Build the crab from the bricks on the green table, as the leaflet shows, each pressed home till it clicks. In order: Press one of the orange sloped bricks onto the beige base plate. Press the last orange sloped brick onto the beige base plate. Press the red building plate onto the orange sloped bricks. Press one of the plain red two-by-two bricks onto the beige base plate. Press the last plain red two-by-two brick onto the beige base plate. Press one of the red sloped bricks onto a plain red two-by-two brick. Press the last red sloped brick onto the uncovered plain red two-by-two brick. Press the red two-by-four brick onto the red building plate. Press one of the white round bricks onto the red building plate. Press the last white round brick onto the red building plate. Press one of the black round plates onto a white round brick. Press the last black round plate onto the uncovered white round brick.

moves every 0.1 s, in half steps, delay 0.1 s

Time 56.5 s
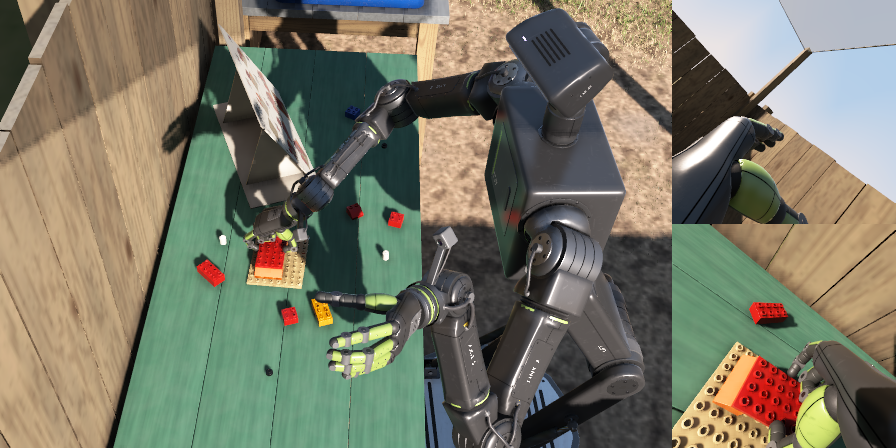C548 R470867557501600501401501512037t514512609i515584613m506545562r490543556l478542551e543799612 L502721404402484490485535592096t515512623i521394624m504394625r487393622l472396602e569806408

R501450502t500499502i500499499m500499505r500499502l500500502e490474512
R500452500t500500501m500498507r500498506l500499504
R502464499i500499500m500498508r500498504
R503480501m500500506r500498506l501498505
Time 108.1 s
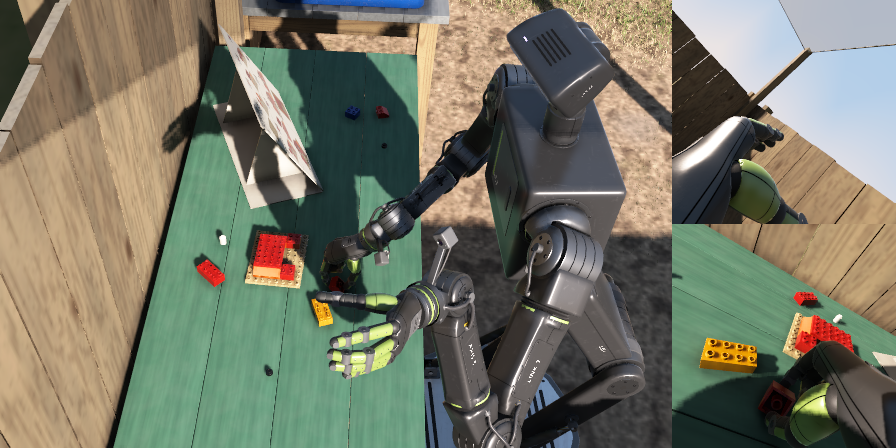C548 R509871537488598484403492523016t515524624i515566625m507544564r490542558l478541552e589832599 L503721404402484490485535592096t515512623i521394624m504394625r487393622l472396602e568806408

R534500506501538502500
R529500504501532502500e524512466
R521500503500522500500t500503500i500495499r500501499
R512502503500512500500t500501500i500498500r500501500
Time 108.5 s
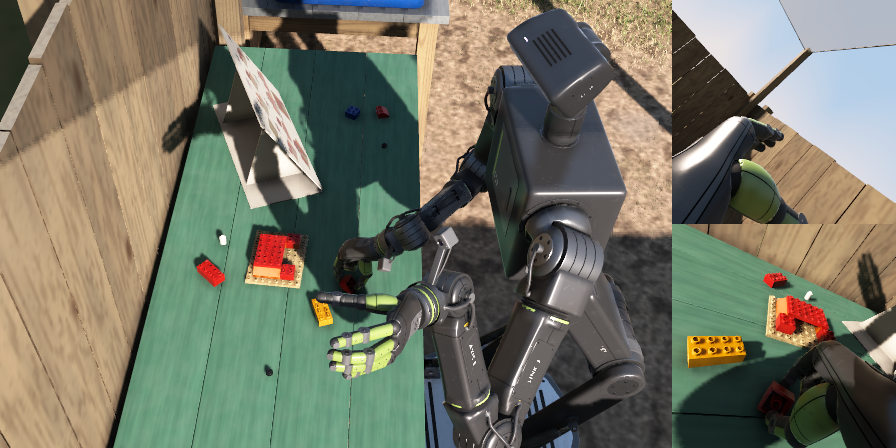C548 R515871538484598488412491546015t516525624i515565625m507544564r490542558l478541552e594834592 L503721404402484490485535592096t515512623i521394624m504394625r487393622l472396602e568806408

Rt500498500i500501500r500499500
R503500501t499496500i500503500r500499500
R503500501t499494500i500504500
Rt499490500i500511500m500499504r500500503l500499503
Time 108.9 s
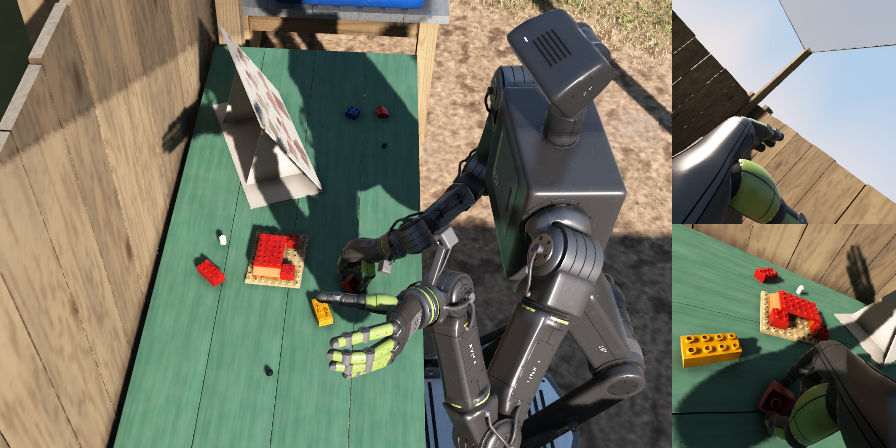C548 R516871538483598489413491549019t516522624i515568625m507544564r490541558l478541552e595835591 L503721404402484490485535592096t515512623i521394624m504394625r487393622l472396602e568806408

Rt499490500m500500506r500500504
Rt499491501i500506500m500500506r500499503
Rt500493501m500500505r500500502l500500502
Rt500494500m500499504r500500502
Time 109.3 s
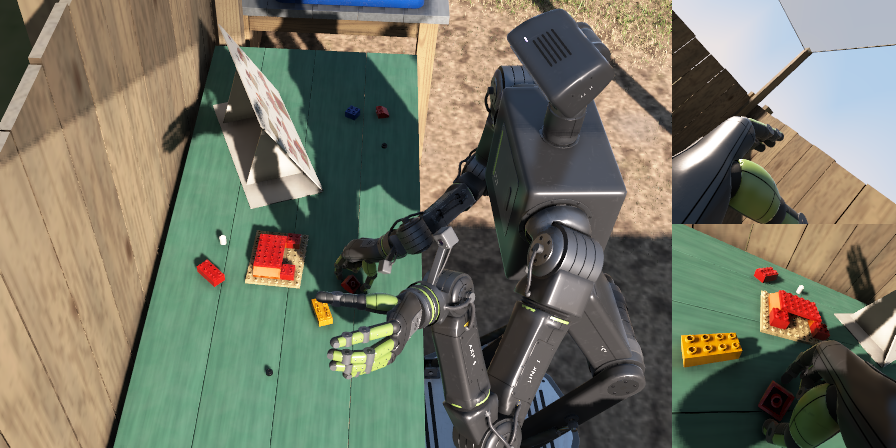C548 R516871538483598489413491549031t515515624i515578625m507544571r490541561l478540555e595835591 L503721404402484490485535592096t515512623i521394624m504394625r487393622l472396602e568806408

Rt500495500r500500502l500500502
Rr500500502
Rr500500502l501500502
Rr500500502
Rt500498500
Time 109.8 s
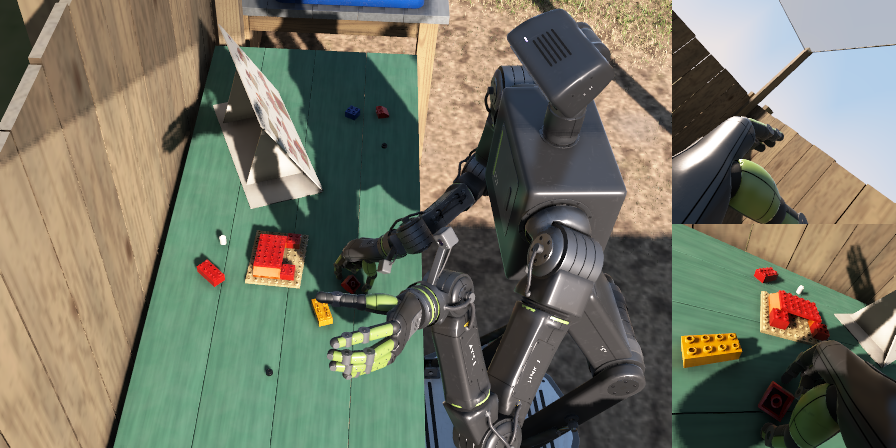C548 R516871538484598489413491549034t515512624i515578626m507543574r490541565l479540558e595835591 L503721404402484490485535592096t515512623i521394624m504394625r487393622l472396602e568806408

R501498502t500499500l500499501
R501490502t500505500i500495500m500500499
R501478502500500500500t500507500i500493499m500500497r500500497l500500498
R501470502498496501500t500508499i500493499l501501497
R501470502496490502500t500501500i500504500m500500502r500500501l501500501
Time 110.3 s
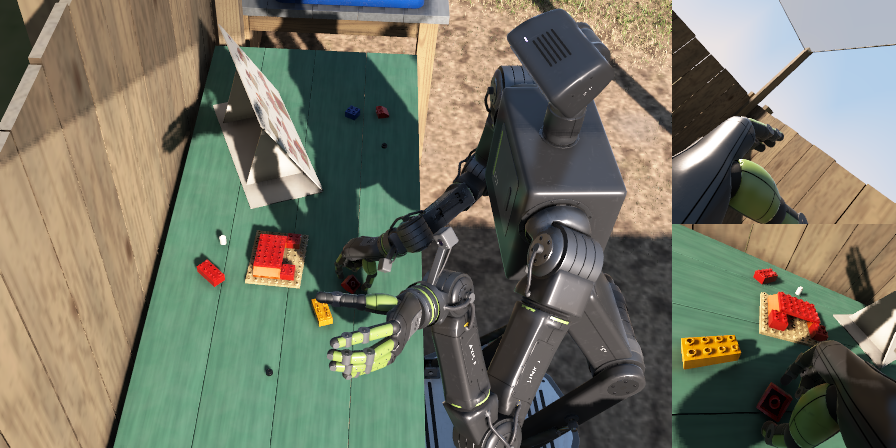C548 R516868538484598488413491549026t515517624i515572625m507543572r490541564l478540558e594835592 L503721404402484490485535592096t515512623i521394624m504394625r487393622l472396602e568806408

R501480506494482501500m500500502r500500502
R499490507490474503500m500500502r500500502
R499494507488468503500m500501501r500500501
R499494507487466502500
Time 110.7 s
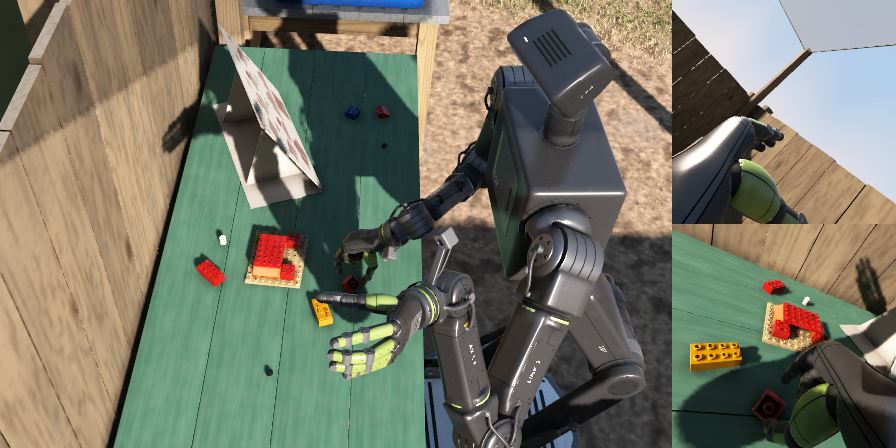C548 R516864538485597481407492535028t515517624i515577625m507543574r490541565l479539559e594831601 L503721404402484490485535592096t515512623i521394624m504394625r487393622l472396602e568806408

R500494509487464500500
R500496509485464501500e484462572
R500496509485466501500e480458568
R499496507486466498500
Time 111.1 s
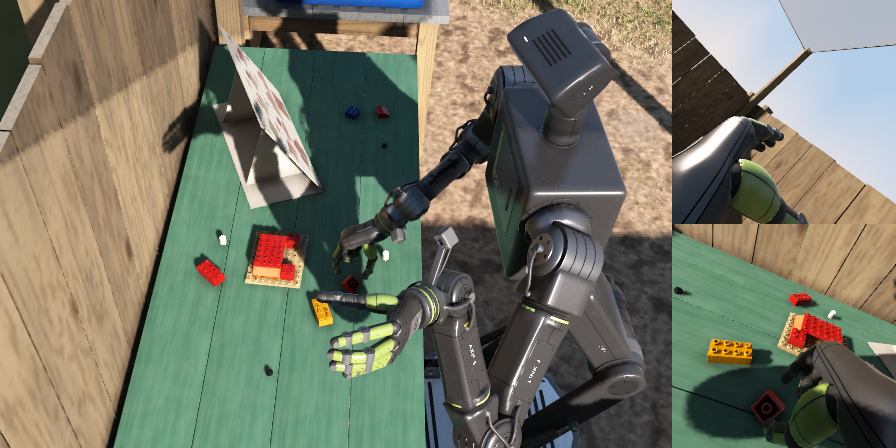C548 R516864539491594468401494510029t515517624i515578625m507544574r490541566l479539559e591824616 L503721404402484490485535592096t515512623i521394624m504394625r487393622l472396602e568807408

R497494508488466497500
R498496510488466497500
R500496509487466495500
R499496507486466494500
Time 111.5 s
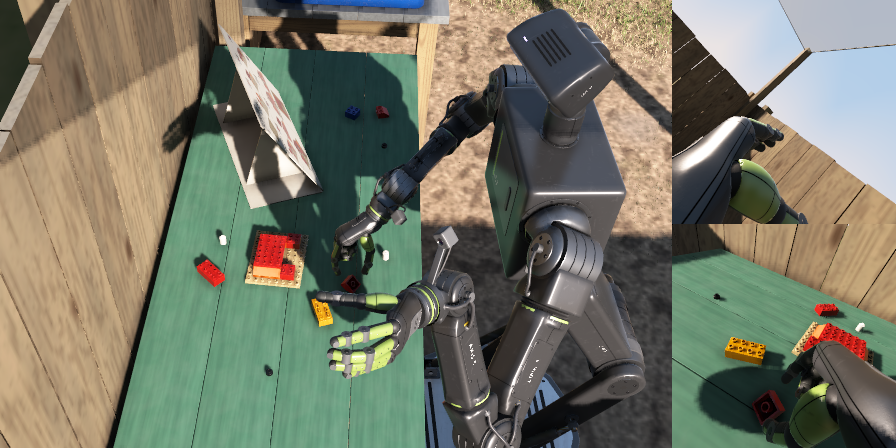C548 R516863540502591459401495484029t515517624i515578625m507544574r490541566l479539559e585814627 L503721405402484490485535592096t515512623i521394624m504394625r487393622l472396602e568806408

R497498508486464494500
R497498508488464493500
R497496508488466493500
R496496506489468492500
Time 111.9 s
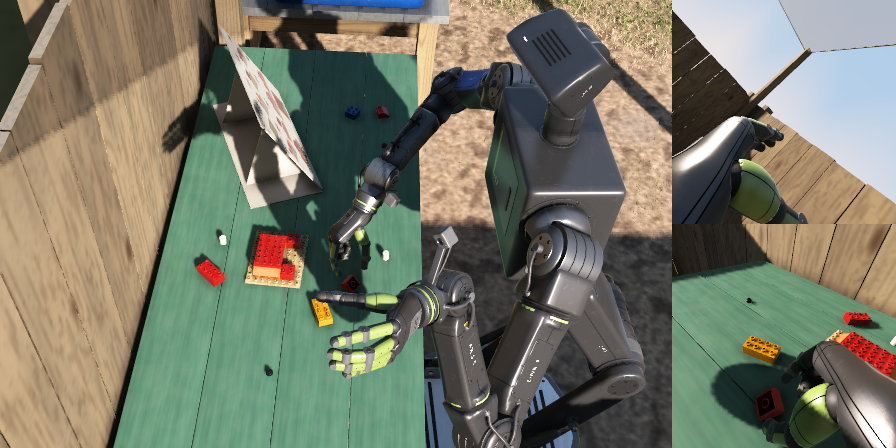C548 R516862541519587454409498459029t515517624i515578625m507544574r490541566l479539559e573802633 L502721405402484490485535592096t515512623i521394624m504394625r487393622l472396602e568806408

R496498506489468492500
R498498505491466491500
R498498505490464489500
R499496503488464490500e470512475
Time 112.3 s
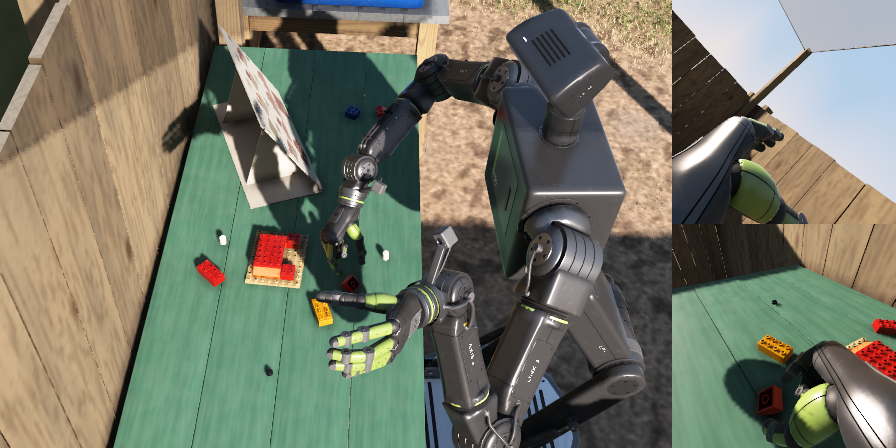C548 R515862543535582455421500438029t515517624i515578625m507544574r490541566l479539559e566799631 L502721405402484490485535592096t515512623i521394624m504394625r487393622l472396602e568806408

R500498500490464489500
R498498501493466490500
R498498501493470490500
R498498501494476492500
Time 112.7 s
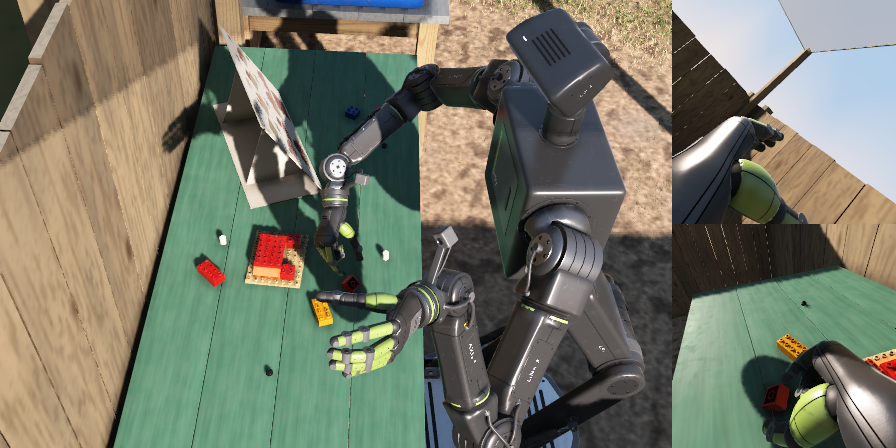C548 R515862544553575461440500420029t515517624i515578625m507544574r490541566l479539559e559802625 L502721405402484490485535592096t515512623i521394624m504394625r487393622l472396602e568806408

R503500501497482495500
R503500501498488496500
R501500502499494498500
hold
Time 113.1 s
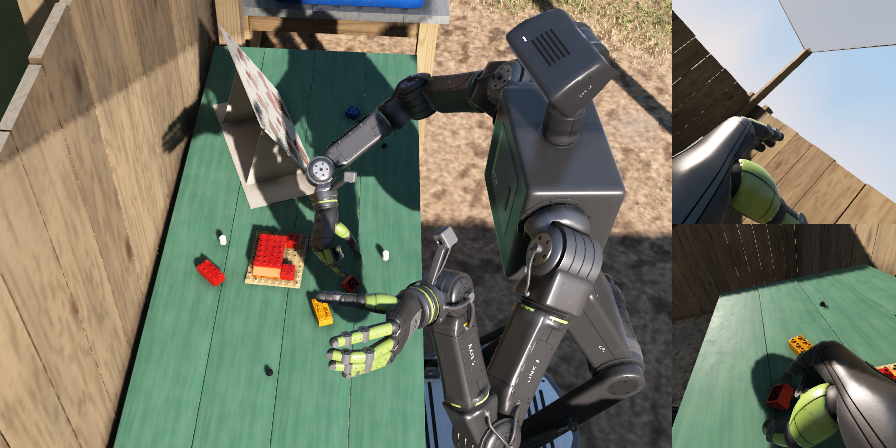C548 R515862544560572466450500413029t515517624i515578625m507544574r490541566l479539559e556804621 L503721405402484490485535592096t515512623i521394624m504394625r487393622l472396602e568806408

hold
hold
R501512488500506500500
R498526479500512500500
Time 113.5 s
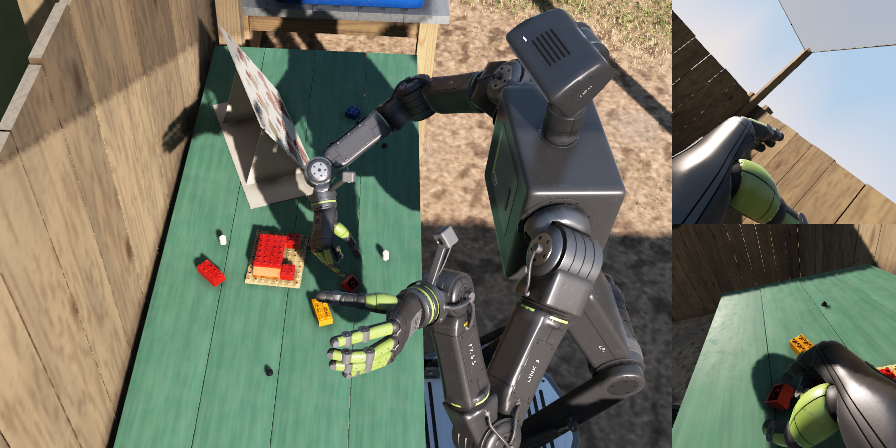C548 R515863543560572465449500414029t515517624i515578625m507544574r490541566l479539559e556804621 L503721405402484490485535592096t515512623i521394624m504394625r487393622l472396602e568806408

R499528476500514500500
R499522480500514500500t500501500
R501520488t500505500i500495500m500500499
R503520496t500502500i500497500m499500500
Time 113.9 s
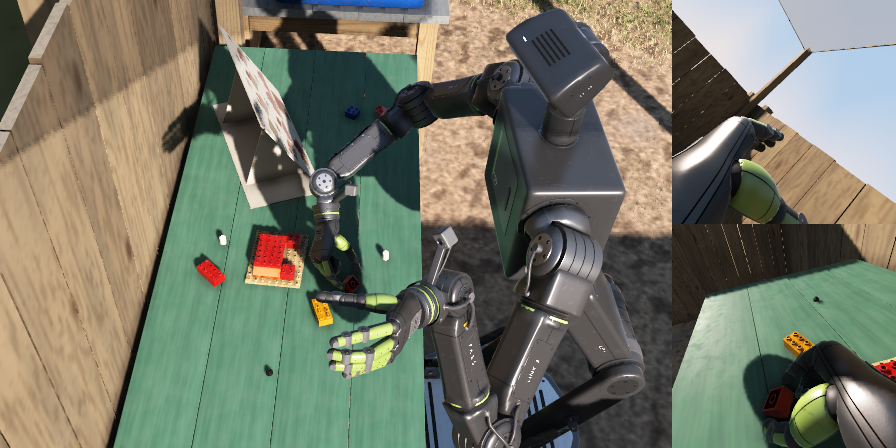C548 R515869538557572460441501419027t515518624i515577625m507544574r490541566l479539559e557808618 L503721405402484490485535592096t515512623i521394624m504394625r487393622l472396602e568806408

R500514500t500505500i500495500m500500499
R500510500t500499500i500501500m500500501
Ri500501500
hold
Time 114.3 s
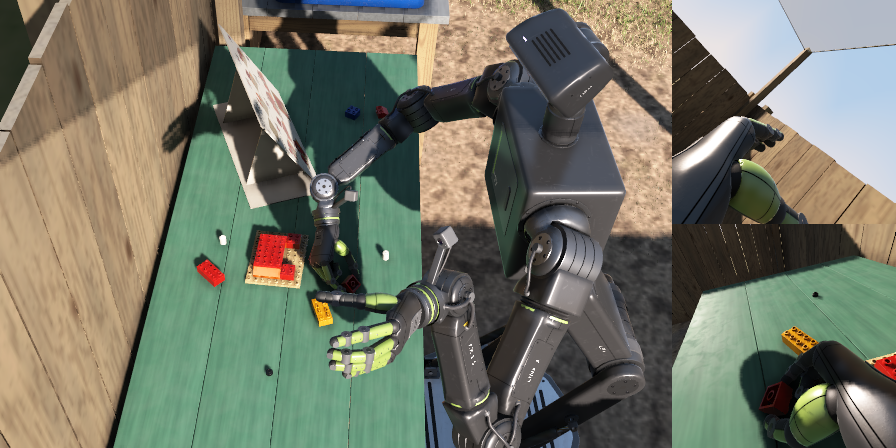C548 R514872538557572460441501419024t515519624i515574625m506544575r490541566l479539559e557809617 L503721405402484490485535592096t515512623i521394624m504394625r487393622l472396602e568806408

Rt500504500i500496500
hold
Rt500505500
Rt500504500i500496500
Rt499504500i499496500
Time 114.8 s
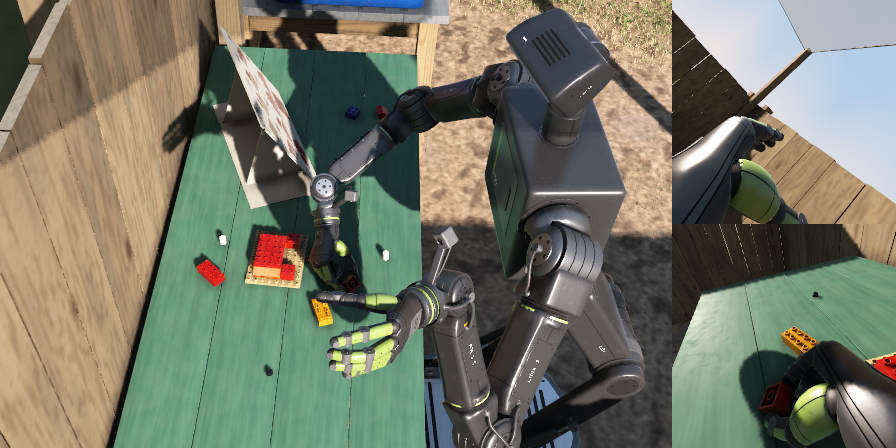C548 R514872538557572460441501419019t516524624i516571625m506544575r490541566l479539559e557809617 L503721405402484490485535592096t515512623i521394624m504394625r487393622l472396602e568806408

Rt499504500i499495500
Rt500501500i500498500m500500499
R504500503t501506498i501493498m500500498r500500499l500500499
Rt501511497i501489497m500500497r500500497l500500497
Rm500500497
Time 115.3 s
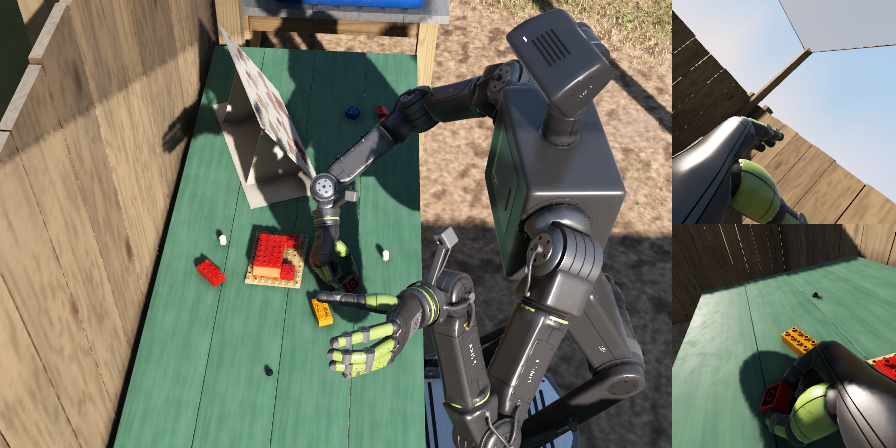C548 R514872538557572460441501419015t515526624i516568625m506544573r490541565l479539559e557809617 L503721405402484490485535592096t515512623i521394624m504394625r487393622l472396602e568806408

Rt500506499i500494499m500500497r500500497l501500497
Rt500507498i501493498m500500497r500500497l501501498
Rt500508498i501491498m500500497l501501498
Rt501507498i501493498m500500497r500500497l500500498
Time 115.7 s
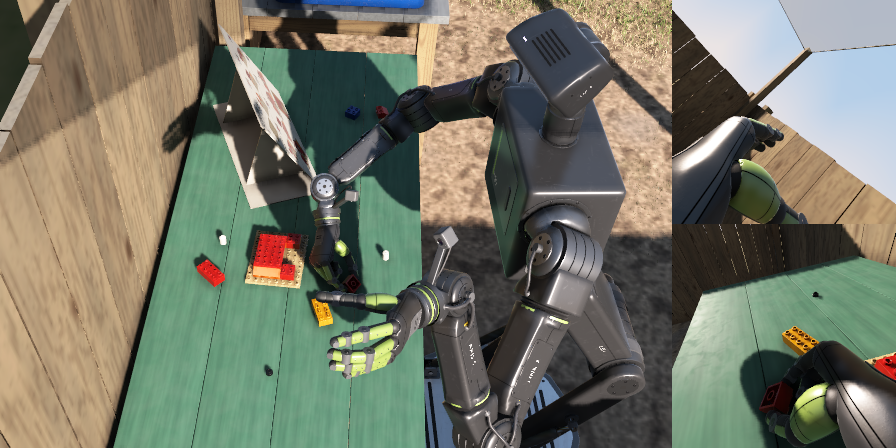C548 R515872538557572460441501419015t515526624i515568625m506544569r490540561l479540555e557809617 L503721405402484490485535592096t515512623i521394624m504394625r487393622l472396602e568806408

Rt500504499i500495499m500500497l500500498
Rm500500497r500501498
R500494500l500501499
R500488500501500502500t501507499i501494499
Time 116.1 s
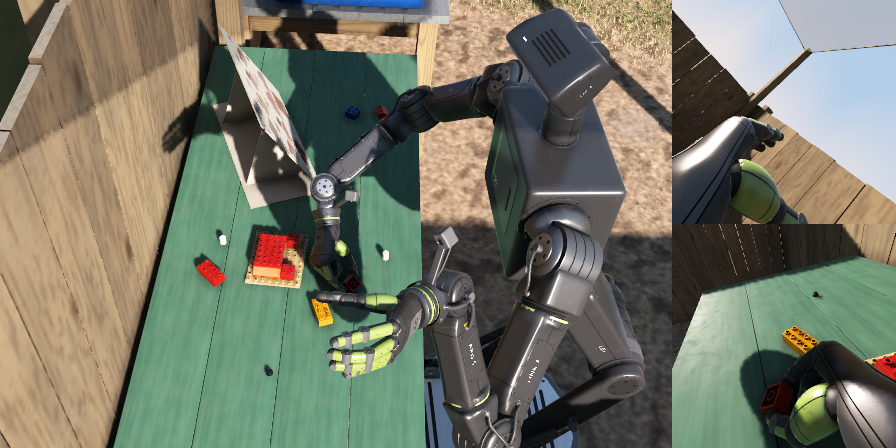C548 R514871538557572460441501419016t515526624i515568625m507544565r490541559l479540553e557809617 L503721405402484490485535592096t515512623i521394624m504394625r487393622l472396602e568806408

R503482501503502507500t501505499i501495499
R504480500509502514500m500500501
R506480499516504519500t500505499
R505480497519506526500e498464532
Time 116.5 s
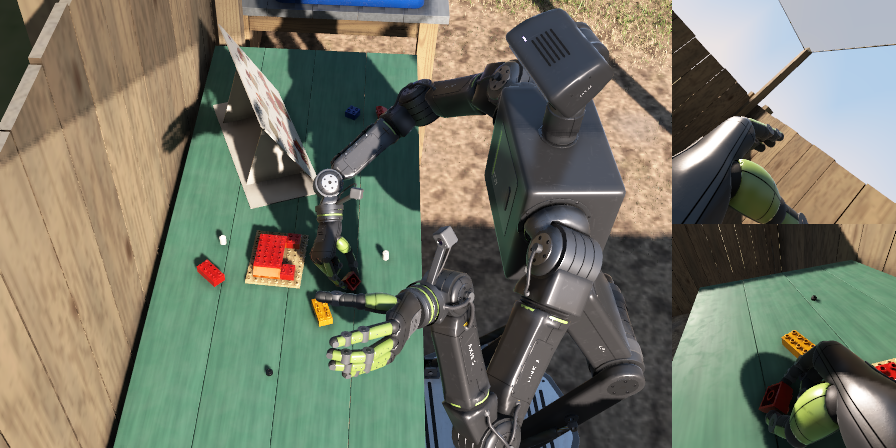C548 R515868538549579464440501420016t516526624i515568625m507544566r490541558l479541553e558805622 L503721405402484490485535592096t515512623i521394624m504394625r487393622l472396602e568806408

R505482497521506530500e497462530
R505486497523504529500
R507490497522504527500
R507494497522504527500t500506499i501494499
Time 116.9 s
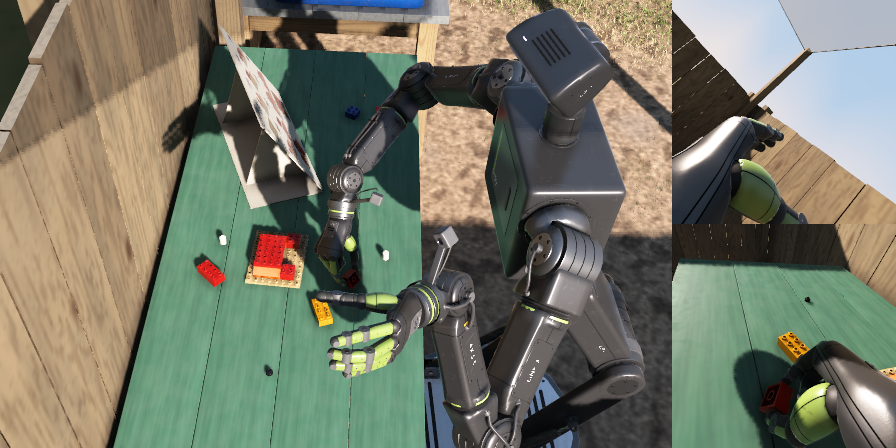C548 R515866538529593477437501423016t515526624i515568625m507544566r490541558l479541553e558798627 L503721405402484490484535592096t515512623i521394624m504394625r487393622l472396602e568806408

R507496497523506529500t500505499i500495499
R507498497525506528500
R506498495525506528500
R506498495525506528500i501495499l500500501
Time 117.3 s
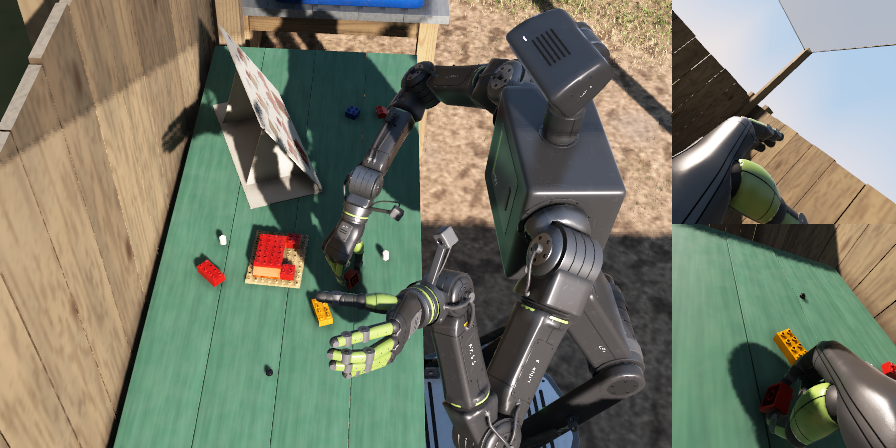C548 R516866538509599493433501425016t515526624i515568625m507544566r490541558l479541553e560801627 L503721405402484490485535592096t515512623i521394624m504394625r487393622l472396602e568806408

R505498496525506528500
R504498498527504527500
R505500497527504527500
R506500495527506527500
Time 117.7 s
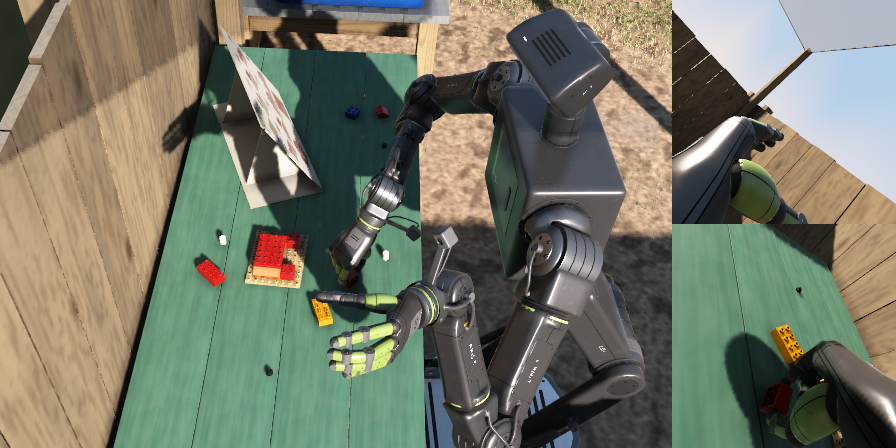C548 R515866538489599512430500428016t515526624i515569625m507544566r490541558l478541553e562808622 L503721405402484490485535592096t515512623i521394624m504394625r487393622l472396602e568806408

R506500495526506525500
R505500496526504525500
R505500497528504526500
R505502497528506526500e495528458
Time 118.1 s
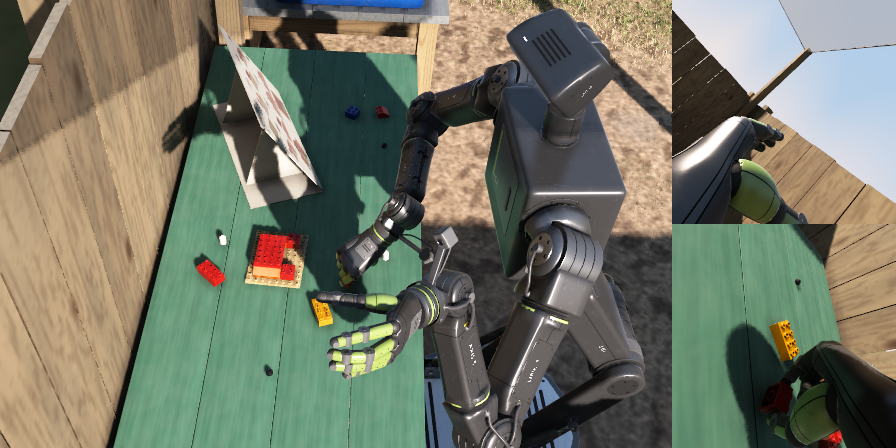C548 R516866537471591531427500432016t515526624i515569625m507544566r490541558l478541553e562815614 L503721404402484490485535592096t515512623i521394624m504394625r487393622l472396602e568806408

R505504496527506524500
R505506496527504524500
R505512497527504524500
R505516497527506523500
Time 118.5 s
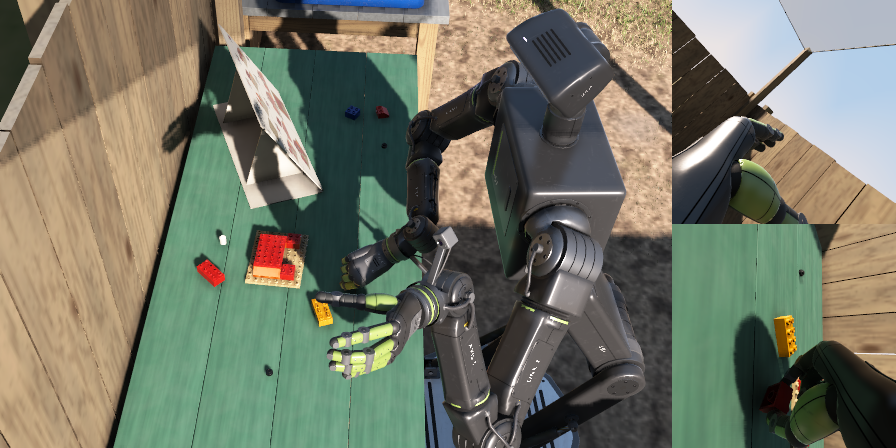C548 R516867537458576550424500435016t515526624i515569625m507544566r490541558l478541554e562821605 L502721404402484490485535592096t515512623i521394624m504394625r487393622l472396602e568806408

R504516498522504518500
R504510498516502514500
R505508497508502507500t501506499
R506508495t502508499i501494499m500500499r500501499l500500499
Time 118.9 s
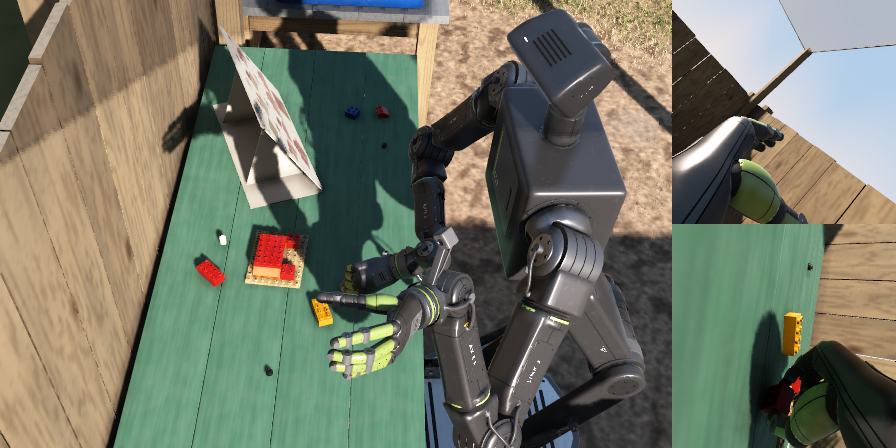C548 R516869536452564560422500437016t514525624i515568625m507544566r490541558l478541554e563824599 L503721404402484490485535592096t515512623i521394624m504394625r487393622l472396602e568806408

R506510495t502509499i501493499m500501498
R506510495t501505499i500496499
R506508495m499500500
R505506497m500499501
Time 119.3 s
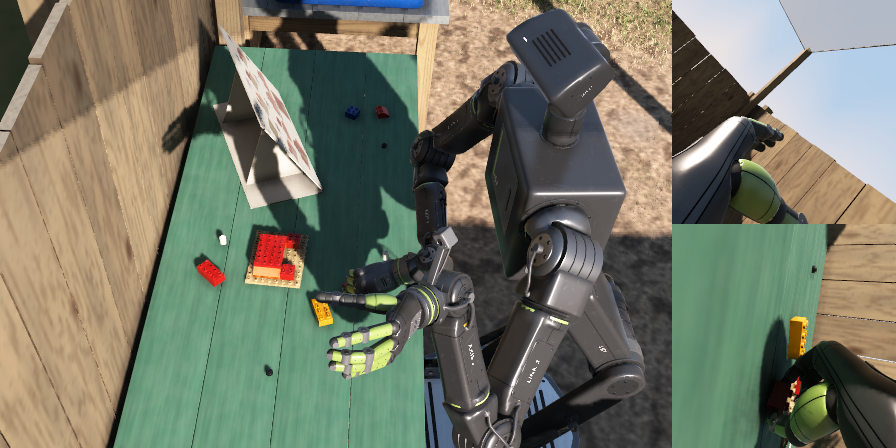C548 R517872535452564560422500437016t515526624i515569625m506545564r490542558l478541553e564825597 L502721404402484490485535592096t515512623i521394624m504394625r487393622l472396602e568806408

R504504500i501495499r499500501
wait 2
Rt501504499
Rt500501500i500498500
Rt500499500i500501500
Rt500497500i500503500
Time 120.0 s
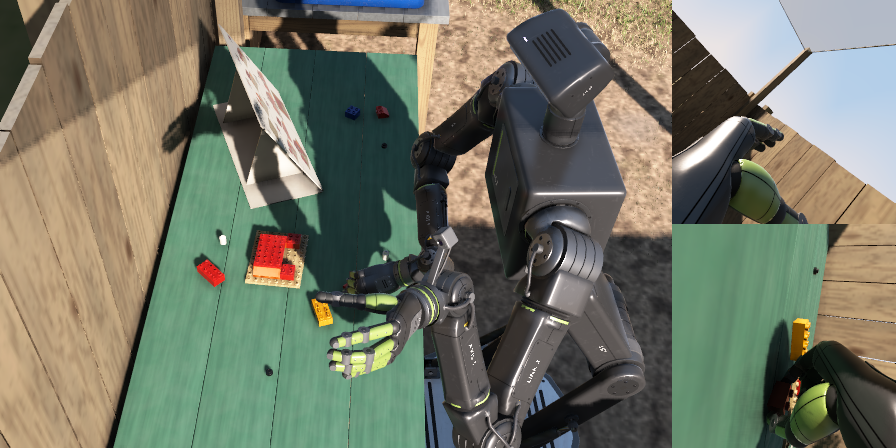C548 R518872534452564560422500437016t514525624i515570625m507544565r490542558l478541553e564825597 L503721404402484490485535592096t515512623i521394624m504394625r487393622l472396602e568806408

R501498502t500495500i500505500
Rt500492500i500508500m500500504r500500502l501499502
Ri501509500m500500506r500501503l501499504
Rt501496500i501507500m500500506r501498506l500499503
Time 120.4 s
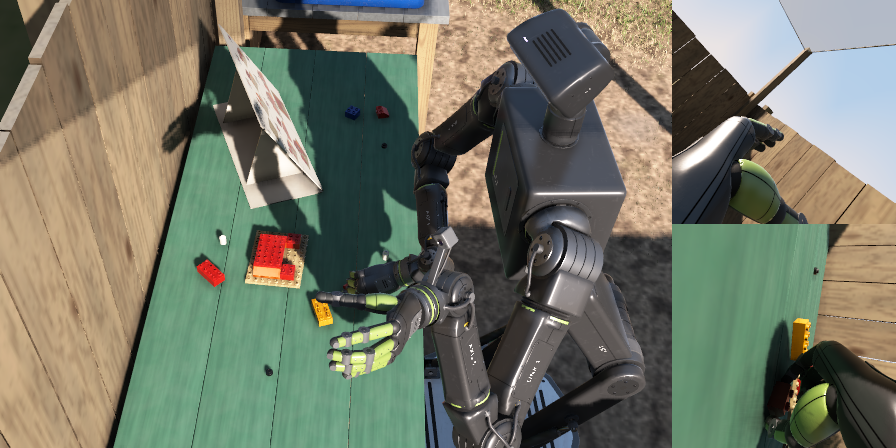C548 R518872535452564560422500437027t514518624i515577625m507544569r490542560l479540555e564825597 L503721404402484490485535592096t515512623i521394624m504394625r487393622l472396602e568806408

Ri501505500m500500505r500498504l500500503
Rr500498503
R501496502r500500502
R501486502i500500501l500500502
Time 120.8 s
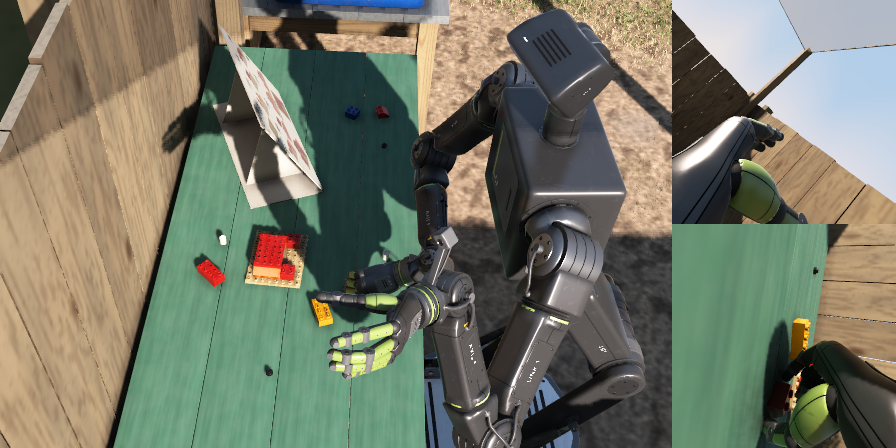C548 R518872534452565559422500437031t515517624i515582625m507544574r490540565l478540557e564825597 L503721404402484490485535592096t515512623i521394624m504394625r487393622l472396602e568806408

R501476502i500497501r500500501
R501470502496500497500i500496500
R502468504492500493500l501499501e489488514
R500474504486500489500
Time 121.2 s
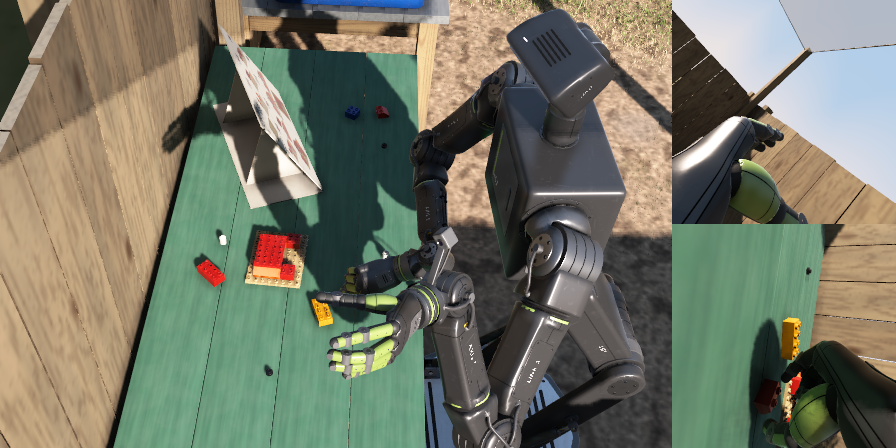C548 R518867535454567558422501437029t515516624i516578625m507544574r490540566l478539559e563824599 L503721404402484490485535592096t515512623i521394624m504394625r487393622l472396602e568806408

R498482505479500484500
R499488507474500479500
R500488509472500478500
R500488509471502476500
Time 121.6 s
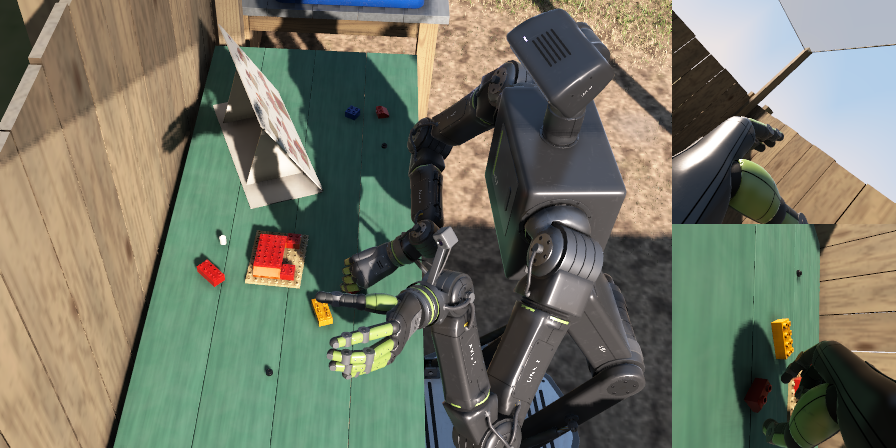C548 R518864535464582544422500437029t515516624i516578625m507544574r490540566l479539560e563820606 L503721404402484490485535592096t515512623i521394624m504394625r487393622l472396602e568806408

R498488510471502476500
R498488510471500476500
R498490510472500478500
R501490511472500478500
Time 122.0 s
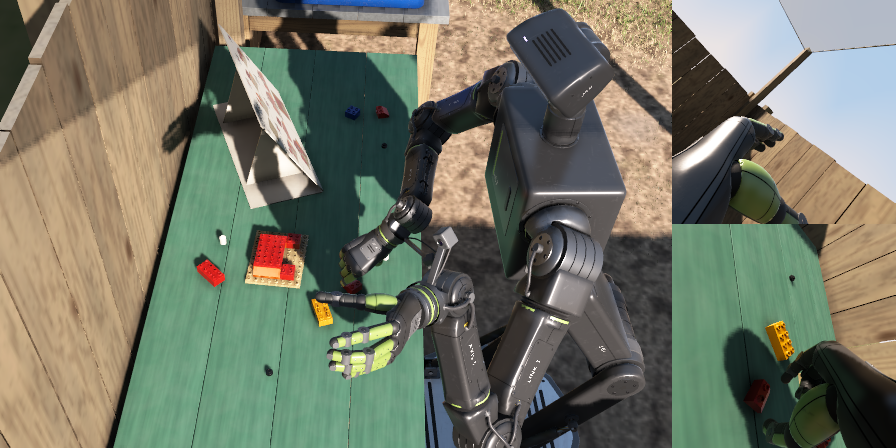C548 R518863536480595525422501437029t515516624i516578625m507544574r490540566l479539560e564815615 L502721404402484490485535592096t515512623i521394624m504394625r487393622l472396602e568806408

R501492511471500476500e503468543
R499492512469500477500e502464541
R499492512471502476500
R497492512471502476500
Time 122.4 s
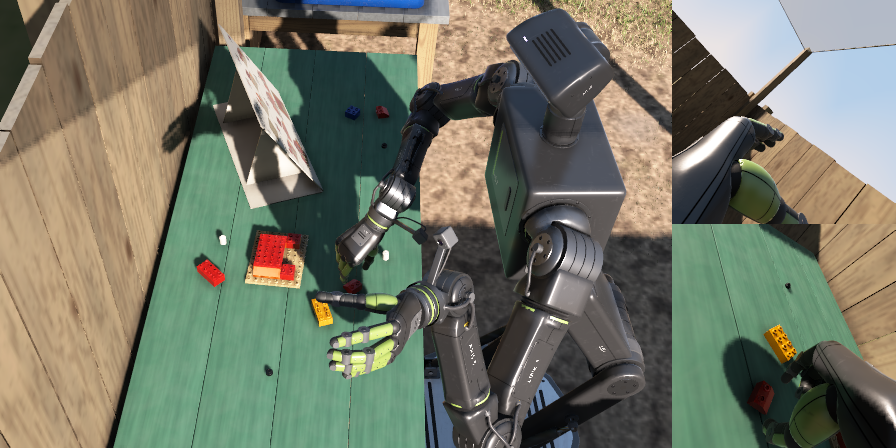C548 R518861537498600504422501437029t515516624i516578625m507544574r490540566l479539560e565808623 L503721405402484490485535592096t515512623i521394624m504394625r487393622l472396602e568806408

R499494512472500478500
R499494512472500478500
R499496512471500476500
R499496512471500476500
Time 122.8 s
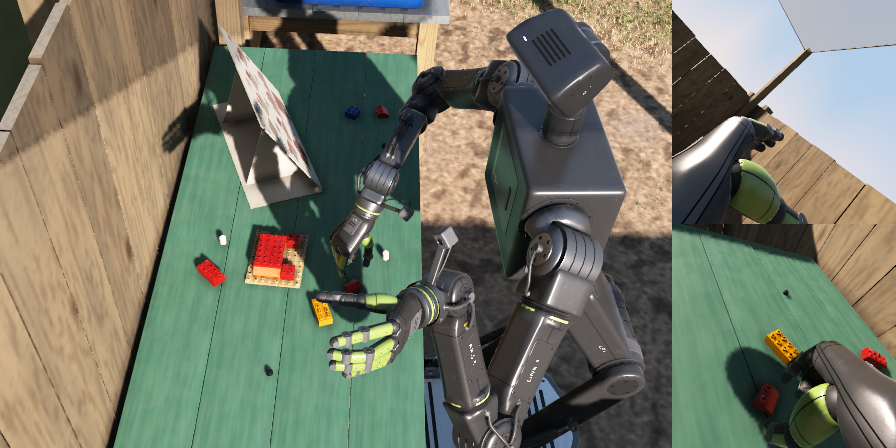C548 R518860539515597483423501437029t515516624i516578625m507544574r490540566l479539560e566802629 L503721405402484490485535592096t515512623i521394624m504394625r487393622l472396602e568806408

R502496513471500476500
R502496513471502476500
R501498511472502478500
R500500509475502481500
